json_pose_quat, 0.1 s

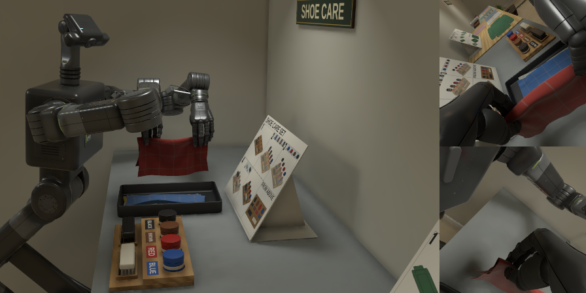R 256 57 179, -1 3 -100, -21 98 3, 0, tips 14 39 124, 21 54 126, 4 55 126, -12 49 122, -28 50 109. L 426 92 168, 0 -2 -100, -21 98 -2, 1, tips 15 -39 124, 21 -55 126, 4 -55 125, -13 -50 122, -27 -52 110. Base. Camera 630 -1605 602, -7 96 -25, 100 7 0
{"right": {"position": [0.256, 0.057, 0.179], "rotation": [0.002, 0.106, -0.994, -0.013], "gripper": 0.000, "thumb": [0.014, 0.039, 0.124], "index": [0.021, 0.054, 0.126], "middle": [0.004, 0.055, 0.126], "ring": [-0.012, 0.049, 0.122], "little": [-0.028, 0.050, 0.109]}, "left": {"position": [0.426, 0.092, 0.168], "rotation": [0.000, 0.104, -0.995, 0.009], "gripper": 0.001, "thumb": [0.015, -0.039, 0.124], "index": [0.021, -0.055, 0.126], "middle": [0.004, -0.055, 0.125], "ring": [-0.013, -0.050, 0.122], "little": [-0.027, -0.052, 0.110]}, "base": [0.000, 0.000, 0.000]}

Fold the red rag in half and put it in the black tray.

{"right": {"position": [0.244, 0.041, 0.171], "rotation": [0.002, 0.113, -0.994, -0.012], "thumb": [0.015, 0.041, 0.124], "index": [0.021, 0.052, 0.126], "little": [-0.028, 0.051, 0.109]}, "left": {"position": [0.413, 0.078, 0.161], "rotation": [0.001, 0.112, -0.994, 0.009], "gripper": 0.000, "thumb": [0.015, -0.040, 0.124], "index": [0.021, -0.054, 0.125], "middle": [0.004, -0.054, 0.125]}}
